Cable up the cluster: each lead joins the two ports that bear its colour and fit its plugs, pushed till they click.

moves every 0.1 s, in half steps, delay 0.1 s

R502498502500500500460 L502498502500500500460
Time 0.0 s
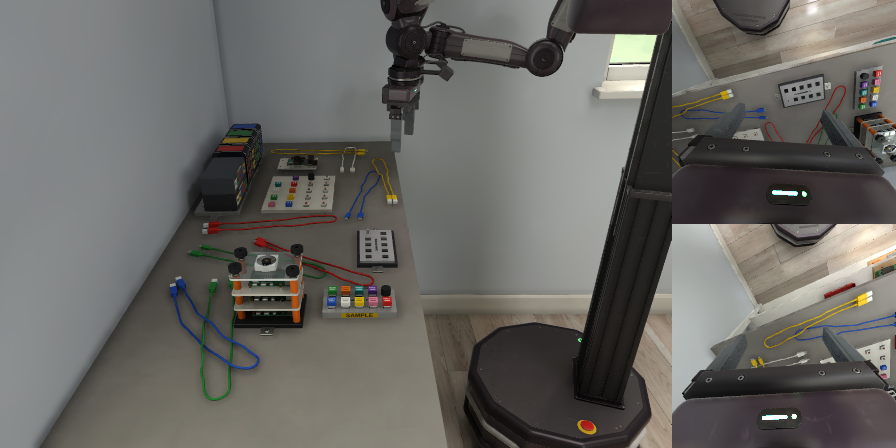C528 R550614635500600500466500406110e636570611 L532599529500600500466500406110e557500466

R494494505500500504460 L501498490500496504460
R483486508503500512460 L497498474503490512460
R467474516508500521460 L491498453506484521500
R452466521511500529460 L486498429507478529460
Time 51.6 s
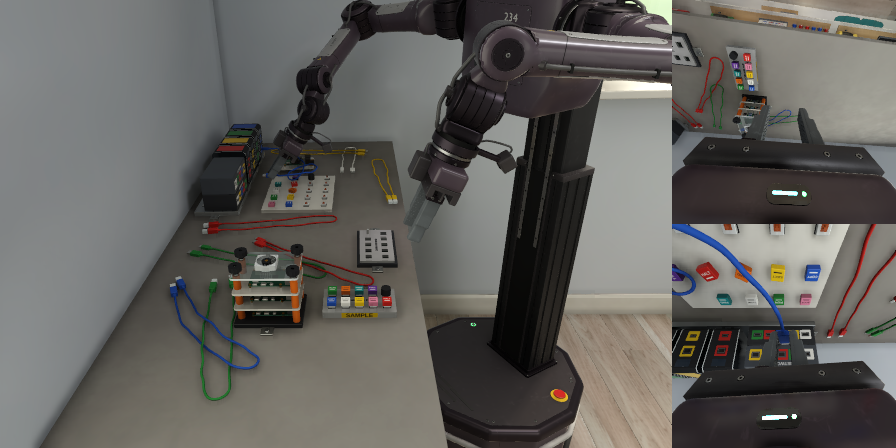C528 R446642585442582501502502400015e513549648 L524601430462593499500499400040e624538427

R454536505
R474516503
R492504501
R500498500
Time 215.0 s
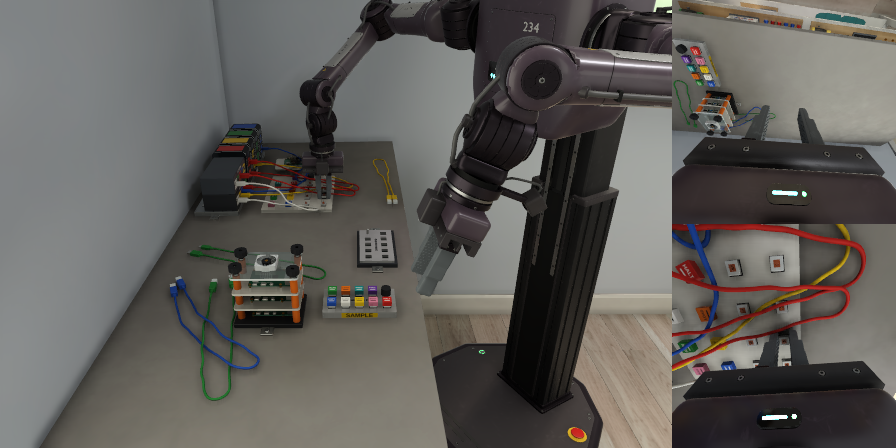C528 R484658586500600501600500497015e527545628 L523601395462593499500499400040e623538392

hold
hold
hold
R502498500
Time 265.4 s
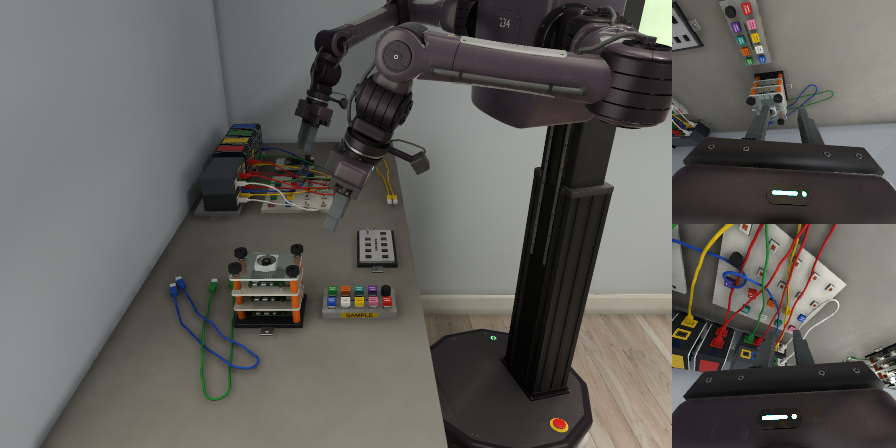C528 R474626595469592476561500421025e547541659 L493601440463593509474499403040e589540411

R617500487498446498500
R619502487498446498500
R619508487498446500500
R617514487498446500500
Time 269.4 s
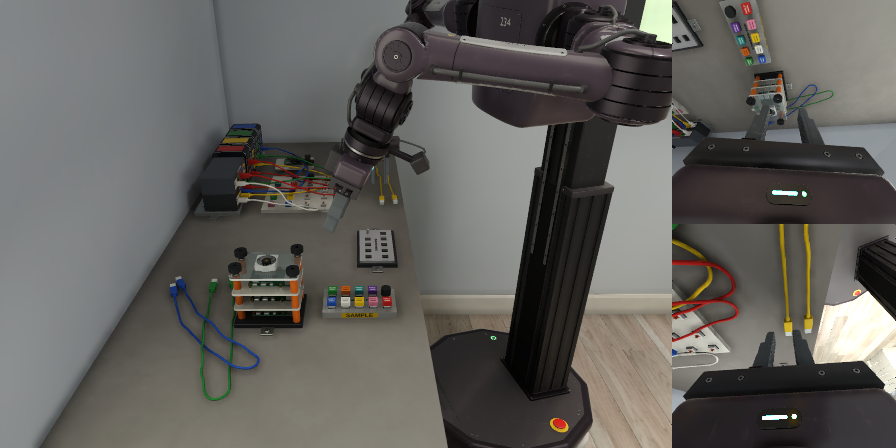C528 R523649587498592460600500496025e562544666 L493601440463593509474499403040e589540411

R504502500
R507518493498502500500
R511536487498504500500
R508544483
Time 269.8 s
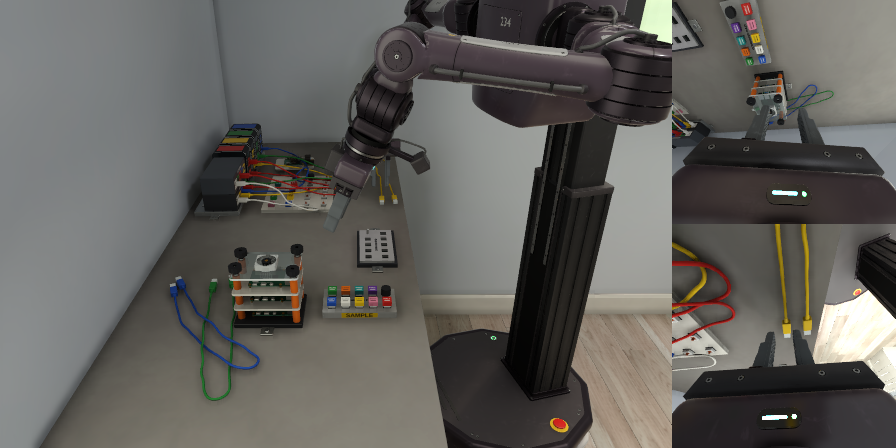C528 R524652586498591459600500495025e562545665 L493601440463593509474499403040e589540411

R506540483500502500500
R505526489
R502512498
R502504502
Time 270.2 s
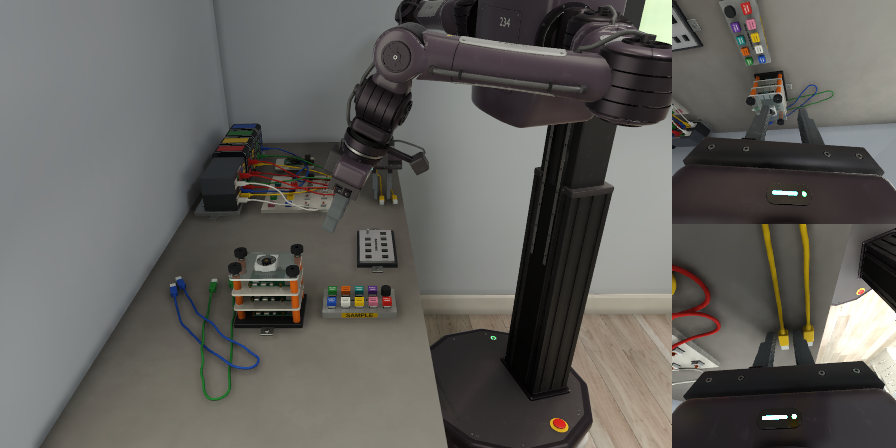C528 R525660583498591459600500494025e555547663 L493601440463593509474499403040e589540411

hold
hold
R502504502500500500475
hold
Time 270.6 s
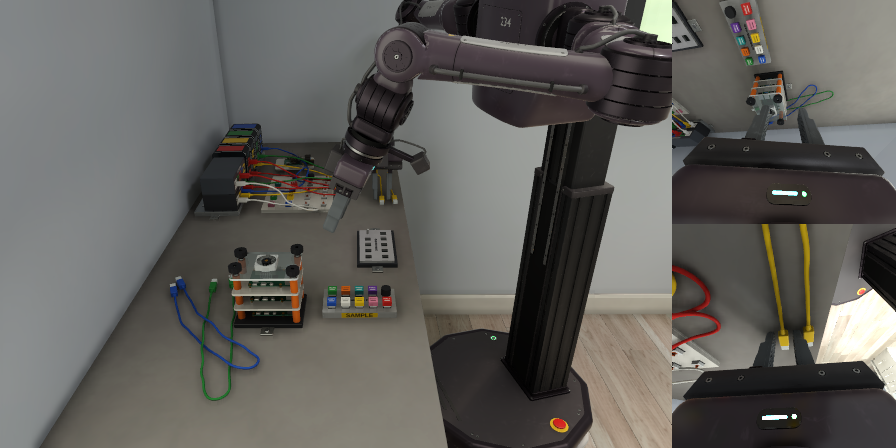C528 R525660583498591459600500494025e555547663 L493601440463593509474499403040e589540411

hold
hold
hold
hold
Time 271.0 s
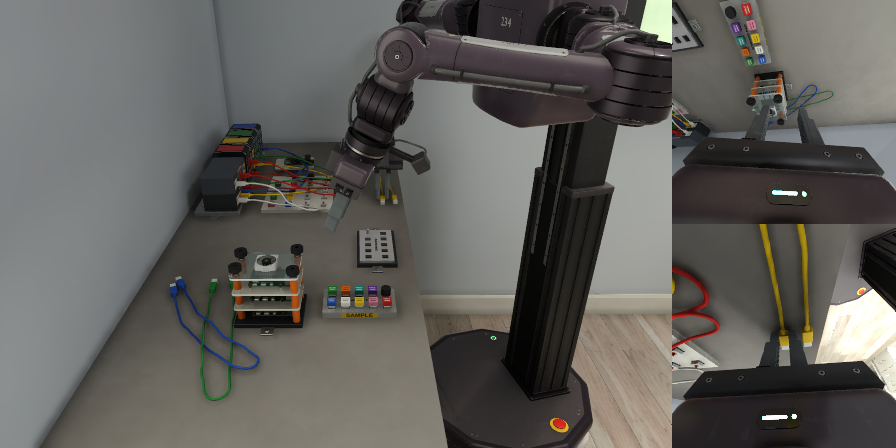C528 R526660583498591459600500494012e555547663 L493601440463593509474499403040e589540411

hold
hold
R498482502
R496456504500502500500
R492426517500512500500
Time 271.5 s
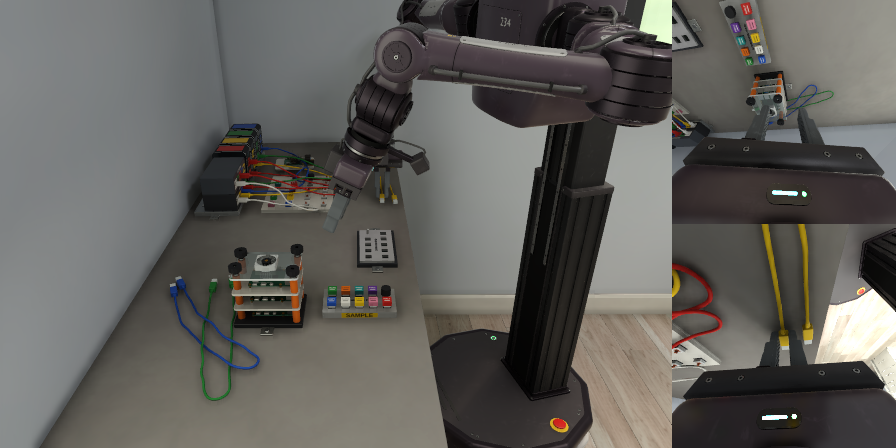C528 R525655584497591459600500493012e558546664 L493601440463593509474499403040e589540411

R488408534498524500500
R483400546496532500500
R476402555498536500500e598492512
R467412566500540500500e589500504
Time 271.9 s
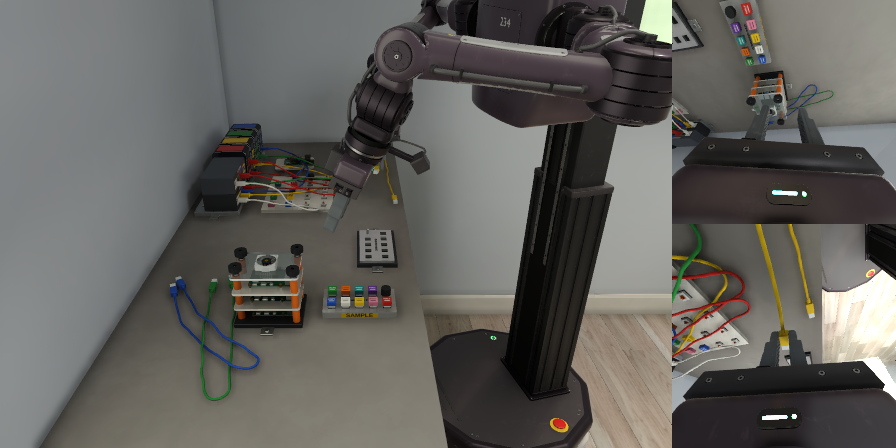C528 R521637592489590459597500474012e574542668 L493601440463593509474499403040e589540411

R458422577500542500500e572504500
R453434586500544500500e554502498
R449444590500544500500e534504498
R446450594502544500500e516506498
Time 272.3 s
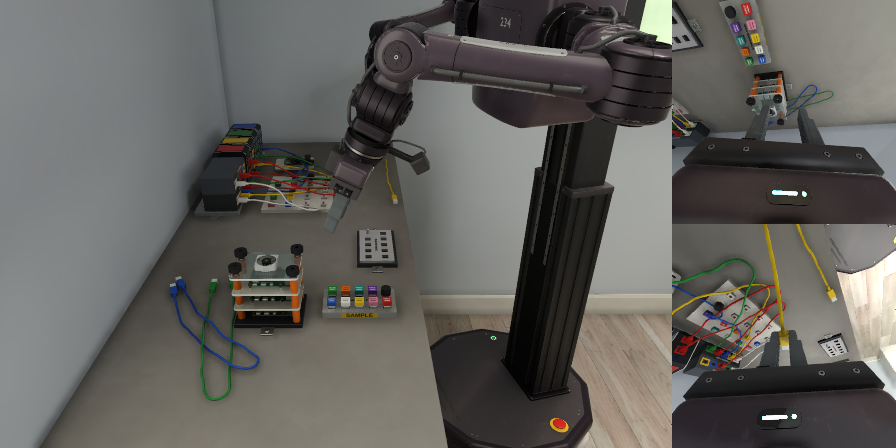C528 R512621609476591465583500445012e592542668 L493601440463593509474499403040e589540411

R442458593502546498500e496504500
R431470586502548498500e472502503
R420480579502550500500
R407492566502550500500
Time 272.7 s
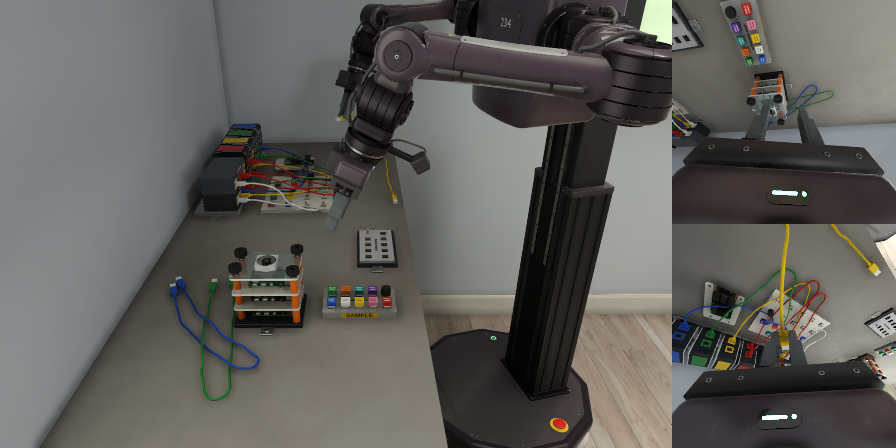C528 R495612631466591478554500416012e589543668 L493601440463593509474499403040e589540411

R399506551502548500500
R395520536502548500500
R392530524502546502500
R393538512500540502500
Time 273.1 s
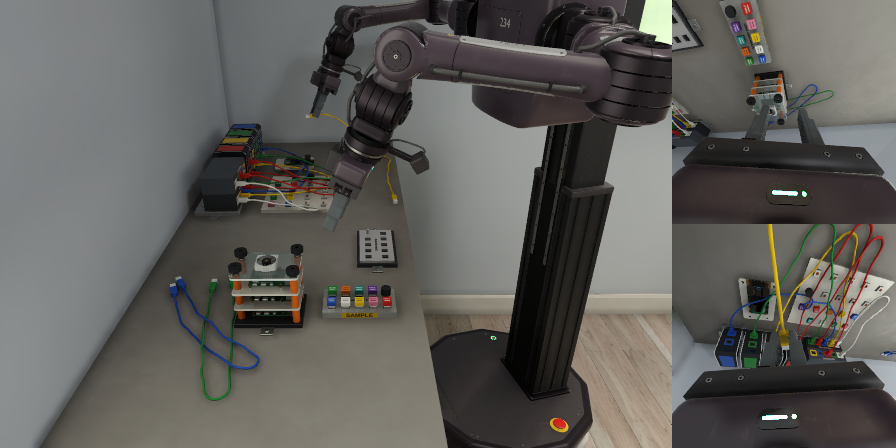C528 R474615640461592490524500403012e575542668 L493601440463593509474499403040e589540411

R397546499500534502500
R406558484502526502500
R414568471502520502500e396510451
R427574474500512502500e410514447
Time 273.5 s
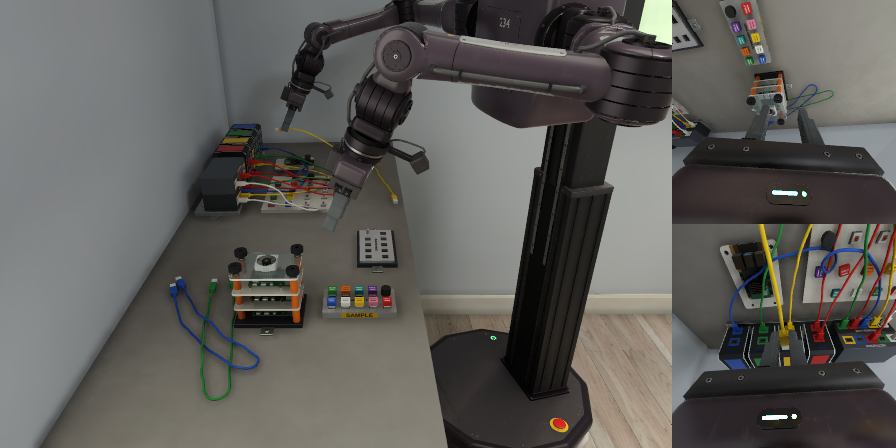C528 R451627639460591500501500400012e552543662 L493601440463593509474499403040e589540411

R436574483
R457562493500500502500
R475542497
R492522499
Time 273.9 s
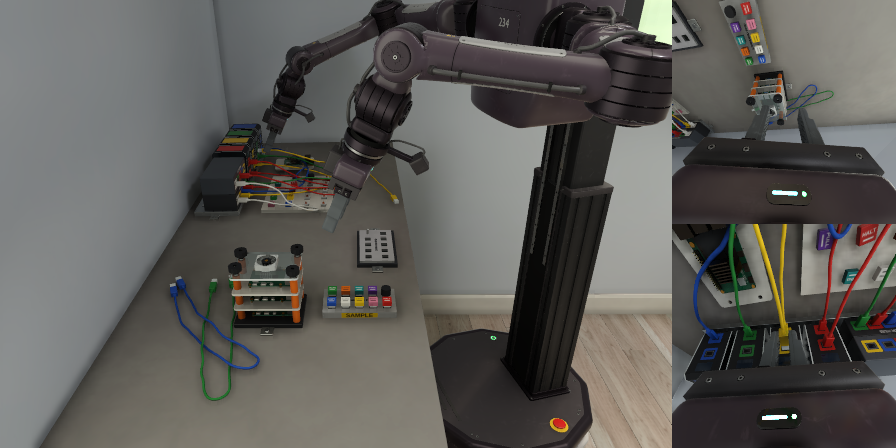C528 R438642636459591501496500400012e535548650 L493601440463593509474499403040e589540411

hold
hold
hold
hold
hold
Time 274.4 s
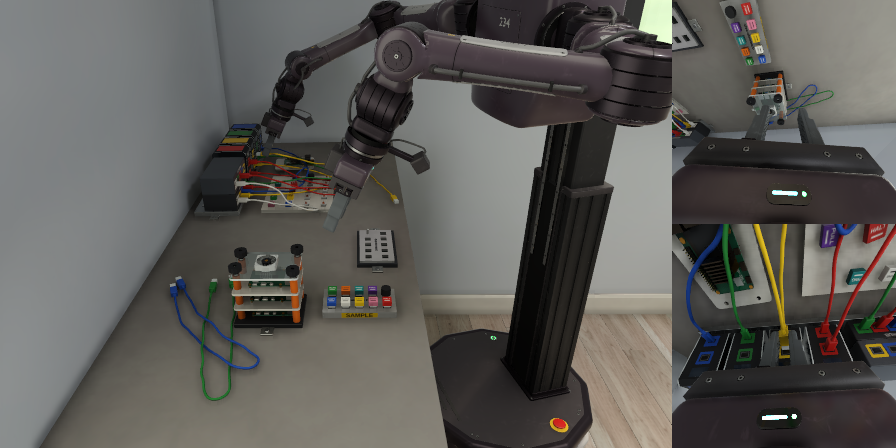C528 R438643636458591501497500400012e534549650 L493601440463593509474499403040e589540411

hold
R504498498
hold
R504498500
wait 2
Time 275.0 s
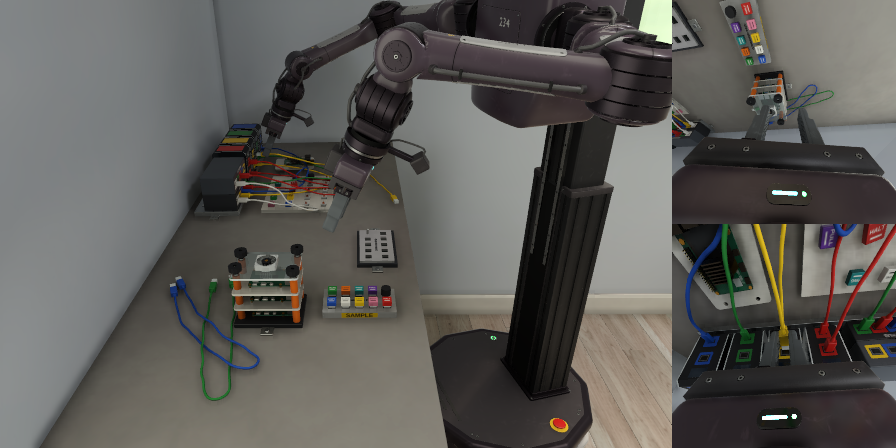C528 R438643636458591501497500400012e534549650 L493601440463593509474499403040e589540411

hold
R500496500
R496494500502502500500
R492494501
R490496501
R490496499
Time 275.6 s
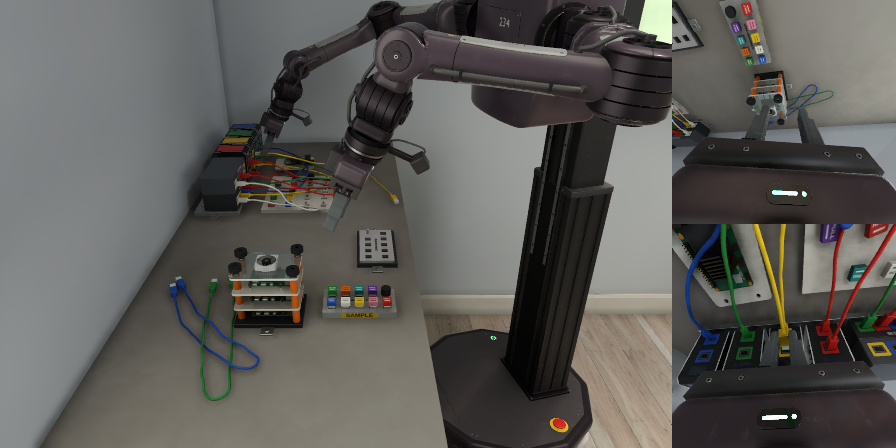C528 R436643636459591502496501400012e533549649 L493601440463593509474499403040e589540411

R492496499
R492498501
R492498499
R490498501
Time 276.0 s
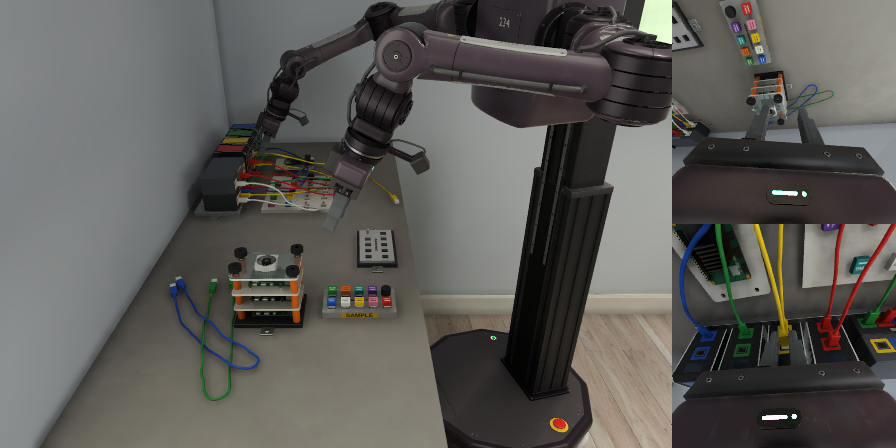C528 R434643636459591502496501400012e531549647 L493601440463593509474499403040e589540411

R488498501
R486498502
R484498502
R482498502
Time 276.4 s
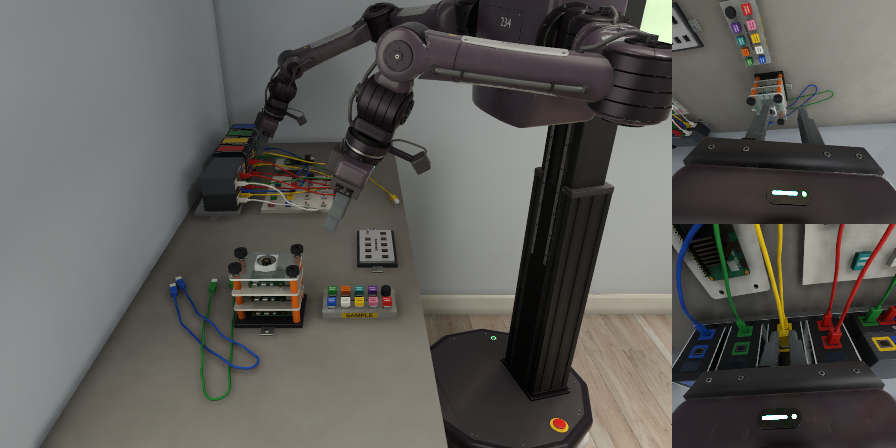C528 R433642636460592502496501400012e530550645 L494601440463593509474499403040e589540411

R478498502
R474498501
R476498503
R472498503
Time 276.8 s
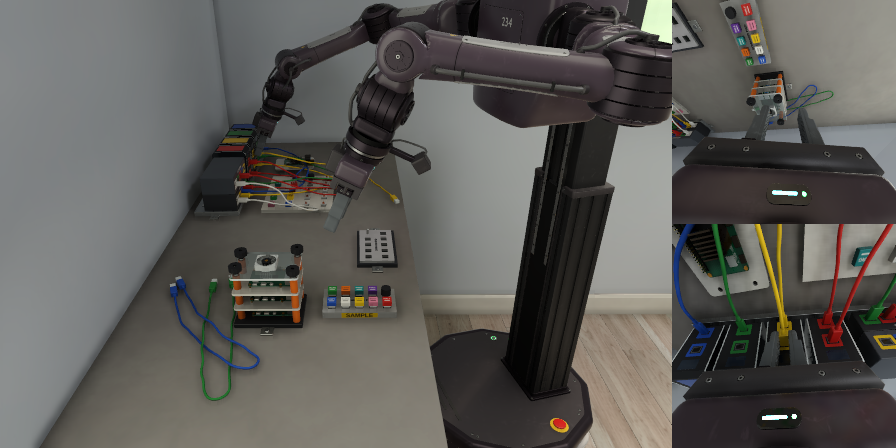C528 R432642636461592502496501400012e528550643 L494601440463593509474499403040e589540411

R468498503
R496502502500500502500
R496500502
R496500500500500504500
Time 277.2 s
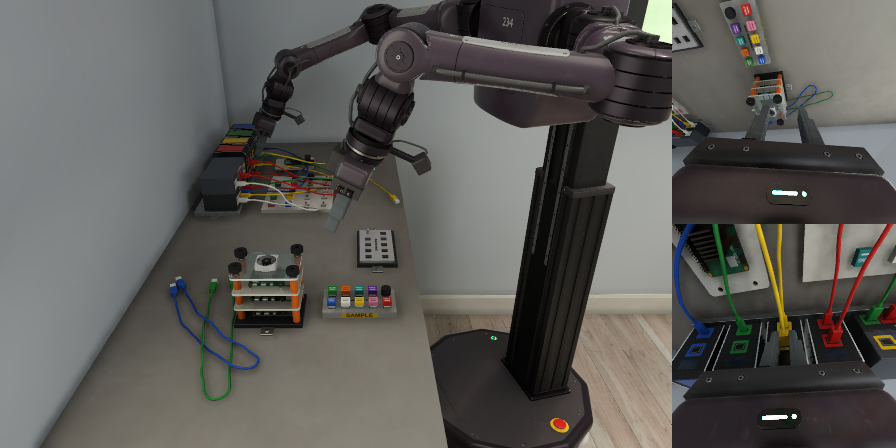C528 R432643636461592502496501400012e527550642 L493601440463593509474499403040e588540411

hold
hold
hold
R498498500499500506500
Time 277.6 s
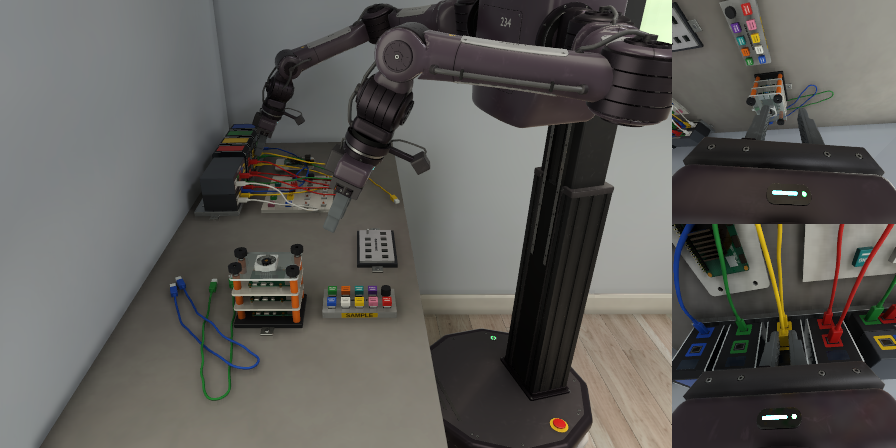C528 R432643636461592502497501400012e528550644 L493601440463593509474499403040e589540411

R502498500
R504496500
hold
hold
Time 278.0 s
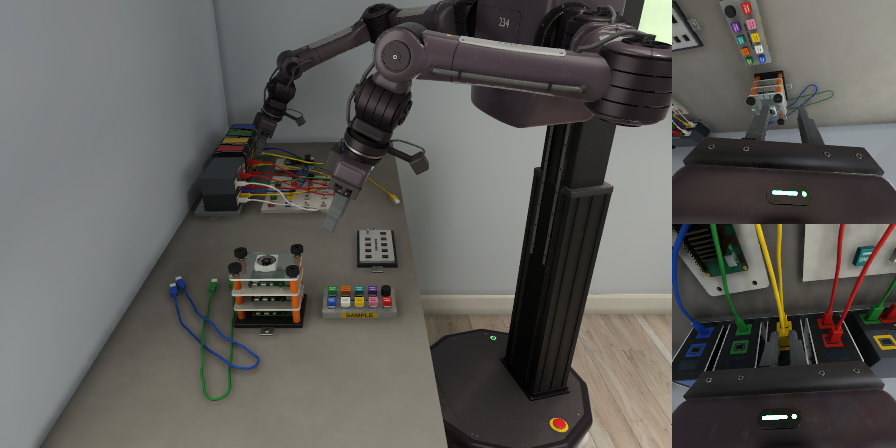C528 R432643636459591502497501400012e530550645 L493601440463593509474499403040e589540411

hold
R504496500500500500510
R504496500500500500505
hold
hold
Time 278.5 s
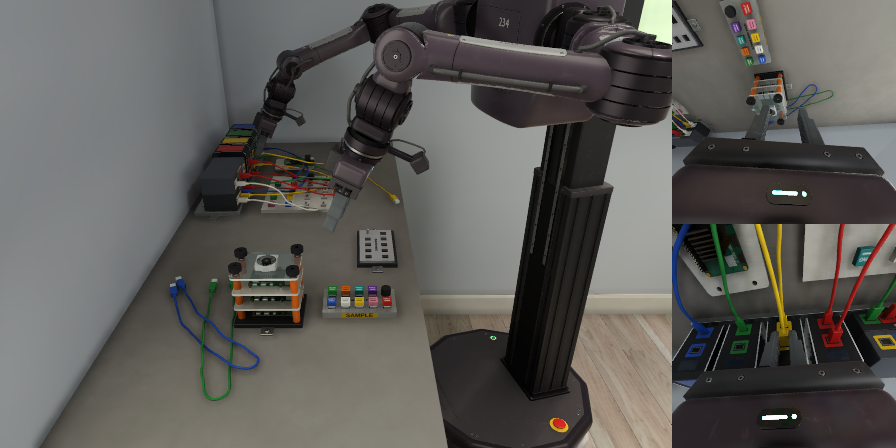C528 R432643636459591502497500400019e530550645 L493601440463593509474499403040e589540411

R508488499
R516472498
R531452493500492502507
R551434484500478502500
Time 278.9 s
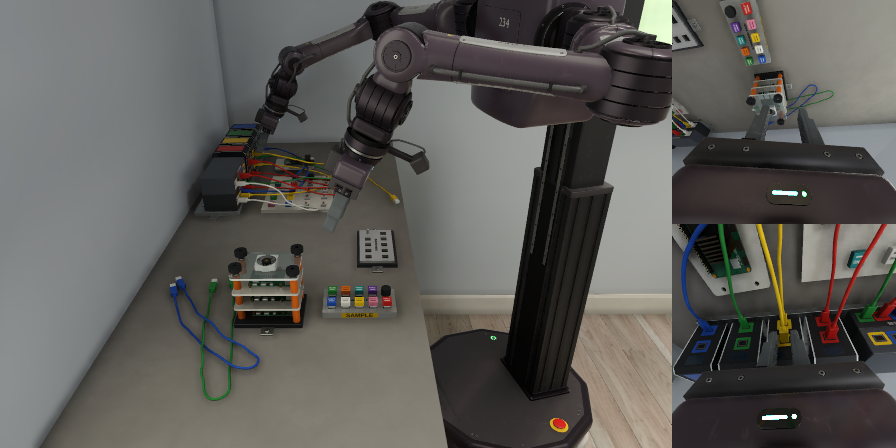C528 R434638636459591502497501400017e531549647 L493601440463593509474499403040e589540411

R570434474500458500500
R583444465500442498500
R594460456500434498500
R599476451500430500500
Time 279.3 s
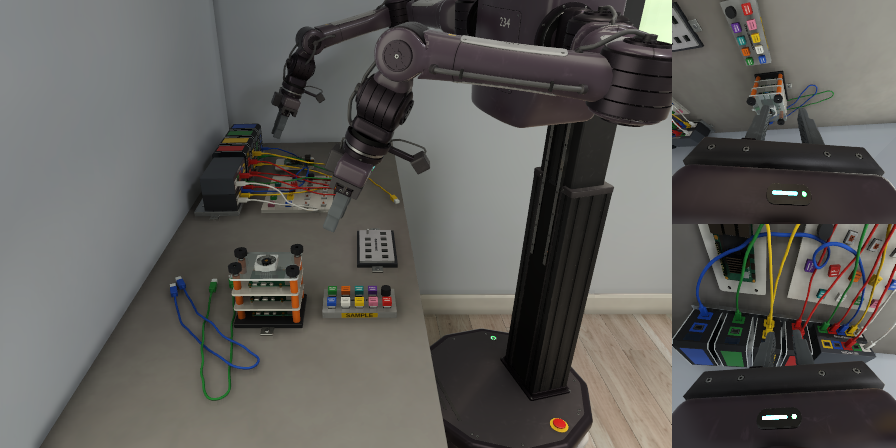C528 R450625630460591488531501405024e545544658 L493601440463593509474499403040e589540411

R601488449500432500500
R603494449500434498500
R605498448500436498500
R605500448500436498500
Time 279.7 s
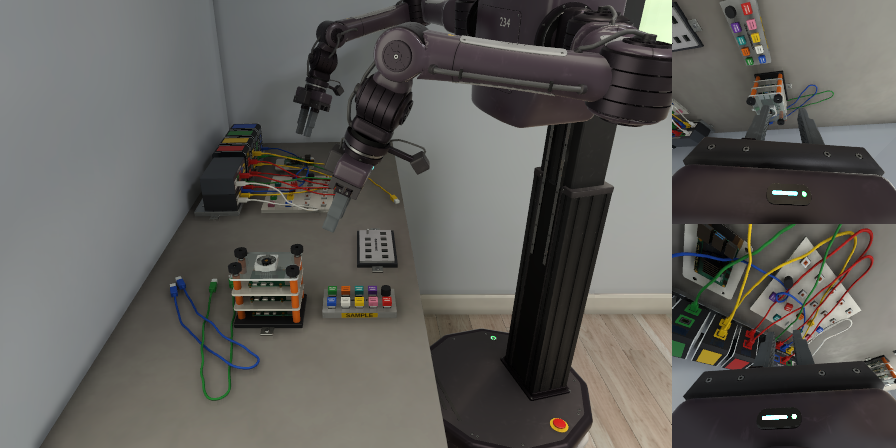C528 R475623617473591469577501437024e562542665 L493601440463593509474499403040e589540411

R605500448500436498500
R605500448500436500500
R603502451500436500500
R603508451500438498500
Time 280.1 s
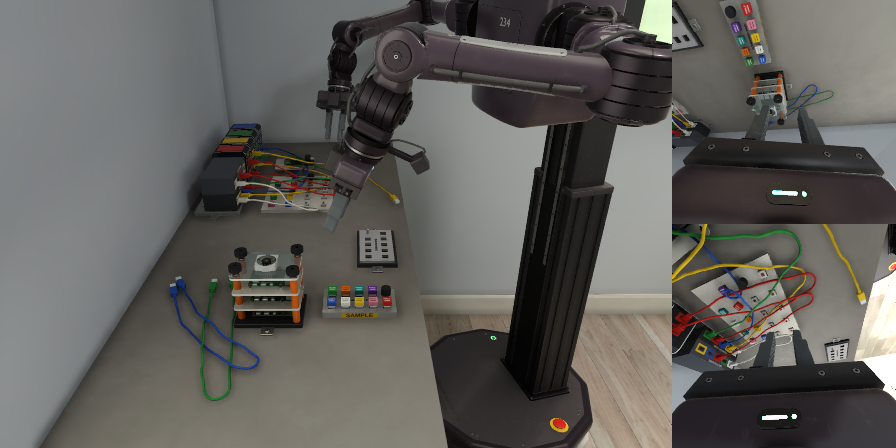C528 R495623607488591461597501475024e567542667 L493601440463593509474499403040e589540411

R603516451500440498500
R600524453500442498500
R594538456500446498500
R588556458500452500500
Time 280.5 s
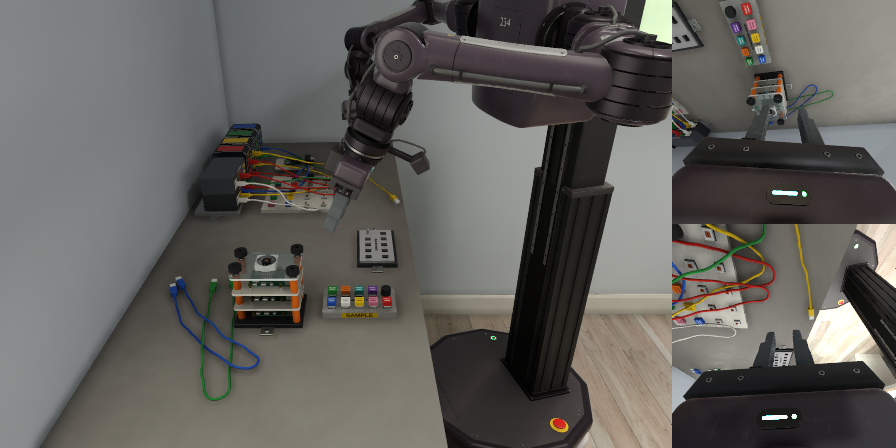C528 R517628597508591460598500520024e569541667 L493601440463593509474499403040e589540411

R575570464500462500500
R556576474500472500500
R536570484500482500500
R517554494500492500500
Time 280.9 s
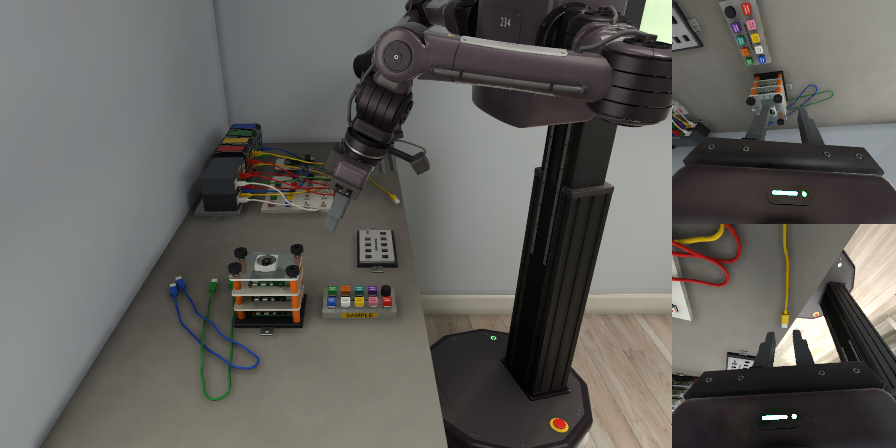C528 R531643590518591464589500545024e562544665 L493601440463593509474499403040e589540411

R504532500
R500512502
hold
hold
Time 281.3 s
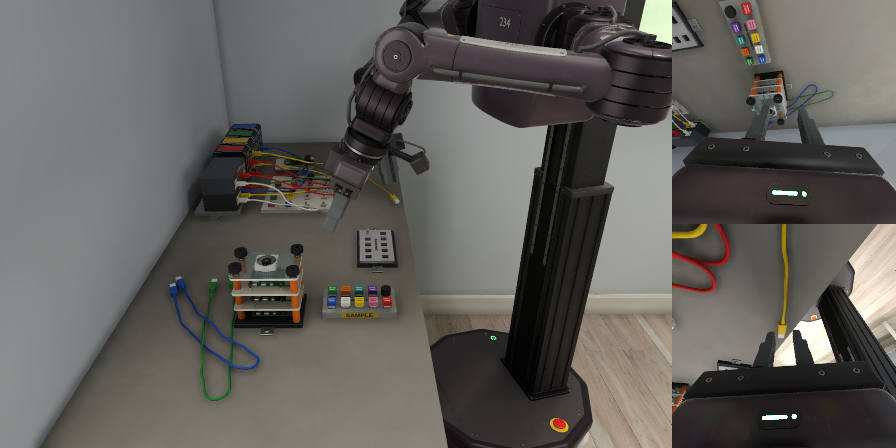C528 R532650589519591464588500547024e558546664 L493601440463593509474499403040e589540411

R502498500
R502504498500504500500
R501512494500512500500
R503522488500520500500
